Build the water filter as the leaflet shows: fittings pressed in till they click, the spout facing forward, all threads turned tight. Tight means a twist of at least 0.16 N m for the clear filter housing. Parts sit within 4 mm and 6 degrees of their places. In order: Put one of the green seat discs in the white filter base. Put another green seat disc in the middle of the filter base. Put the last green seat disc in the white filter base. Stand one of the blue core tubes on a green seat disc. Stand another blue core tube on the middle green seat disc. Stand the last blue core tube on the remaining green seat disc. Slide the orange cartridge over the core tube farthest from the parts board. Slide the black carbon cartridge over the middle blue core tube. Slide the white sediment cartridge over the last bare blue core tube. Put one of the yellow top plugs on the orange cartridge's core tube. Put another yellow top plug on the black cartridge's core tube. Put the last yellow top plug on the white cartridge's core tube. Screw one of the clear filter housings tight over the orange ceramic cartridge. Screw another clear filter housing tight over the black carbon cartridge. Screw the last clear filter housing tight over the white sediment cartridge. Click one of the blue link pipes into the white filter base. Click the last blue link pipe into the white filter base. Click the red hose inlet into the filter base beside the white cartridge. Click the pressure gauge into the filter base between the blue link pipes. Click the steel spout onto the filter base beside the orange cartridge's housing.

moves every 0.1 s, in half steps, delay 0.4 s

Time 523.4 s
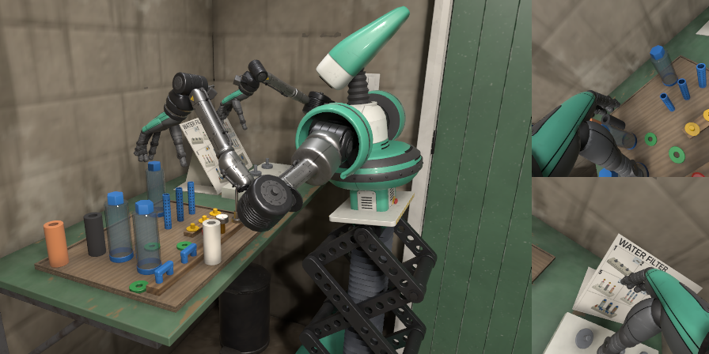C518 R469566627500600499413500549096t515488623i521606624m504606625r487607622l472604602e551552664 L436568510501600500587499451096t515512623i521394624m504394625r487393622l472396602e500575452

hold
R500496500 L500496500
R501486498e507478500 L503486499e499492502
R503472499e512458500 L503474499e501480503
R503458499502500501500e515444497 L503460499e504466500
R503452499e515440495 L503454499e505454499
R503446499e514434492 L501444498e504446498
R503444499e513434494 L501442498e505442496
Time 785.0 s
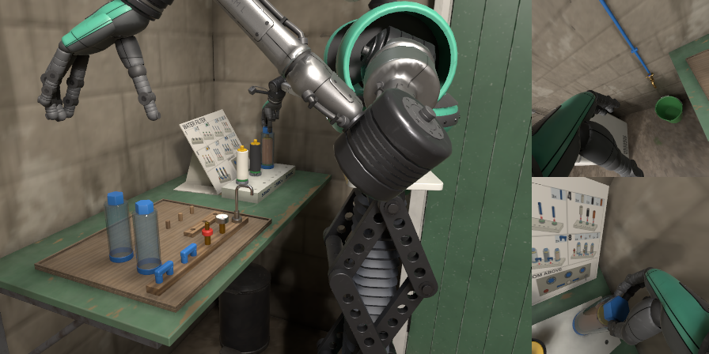C518 R501576686498600502475498597036t513522625i524573625m506573625r491541560l478540555e568545602 L450519388501600500600499492096t515512623i521394624m504394625r487393622l472396602e535523363

Rt501522494r500500497l500500498
Rl500501498
R499500502500504500500r500501497l500501498
R499500502500524500500
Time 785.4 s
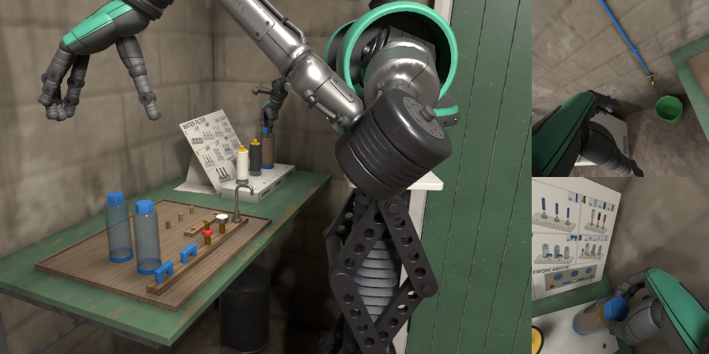C518 R501576686499600501461498592032t515525624i524572625m506572625r490541561l479540556e569544602 L450519388501600500600499492096t515512623i521394624m504394625r487393622l472396602e535523363

R500500500500542500500t500517496i499492499m500493498l500500499
R500500500500532500500t501506499i499498500m500497500r500499500
Rt501499500i500501500m499500500r500499501l500500501
R500500500500500500500t502499500i500502500m500501500
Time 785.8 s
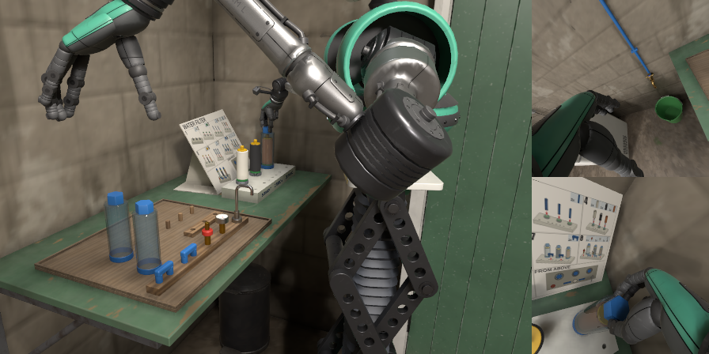C518 R501576686499600501464498593032t514525624i524571625m506572625r490541558l478540553e569544602 L450519388501600500600499492096t515512623i521394624m504394625r487393622l472396602e535523363

R500500500500496500500t502506499i500497499m500498499r500500508l501499507
R502500501500484500500t503515497i499492499m500493498r500500505l501499504
R502500501500474500500t503522494i499489498m500489497r500501501l501500501
R500500500500480500500t502525493i498488498m500489497r500500497
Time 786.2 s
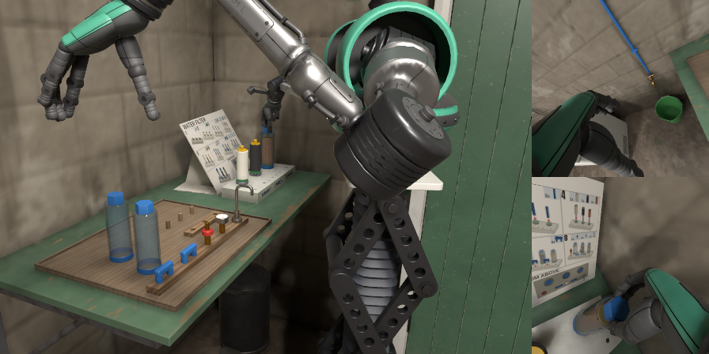C518 R501576686498600502481498598035t513523625i524572626m506573626r490541558l478540553e567545602 L449519388501600500600499492096t515512623i521394624m504394625r487393622l472396602e535523363

Rt501524493r500500497l500500498
Rr500500497l500500498
R500500500500502500500l500500498
R500500500500510500500t501524493r500500497l501501498
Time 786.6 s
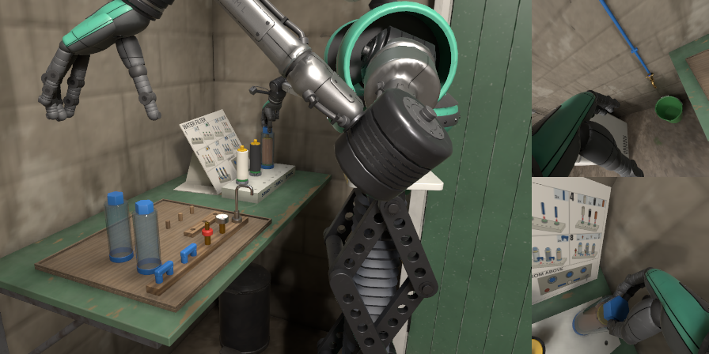C518 R501576686498600502469498595032t515524624i524571626m507571625r490541563l479540557e569545601 L450519388501600500600499492096t515512623i521394624m504394625r487393622l472396602e535523363

R500500500500518500500t500518496i499491498m499493498l500500499e495494504
R500500500500514500500t501506499i500497499m500497499r500500501
R500500500500504500500t502499500i500501500m500500499l500500501
Rt502499500i500502500m500501500
